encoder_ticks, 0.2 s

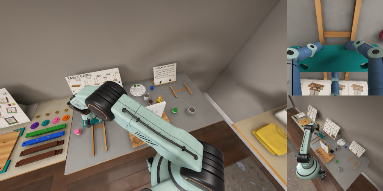R joints -46 60 68 -4 49 -14, 434 458 853, 0 -1 -100, 45 89 -1, 68, tips 0 -39 146, 32 14 145, -45 26 147. Torso joints 318. Base. Head -17 53. Camera 40 189 1562, 58 -18 -79, -30 -96 0
1526,2730,2822,1999,2610,1884,68,0,-39,146,32,14,145,-45,26,147,318,0,0,2048,1853,2647

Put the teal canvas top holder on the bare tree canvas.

1541,2660,2897,1999,2604,1869,53,0,-34,144,22,14,143,-28,16,144,318,0,0,2048,1853,2647
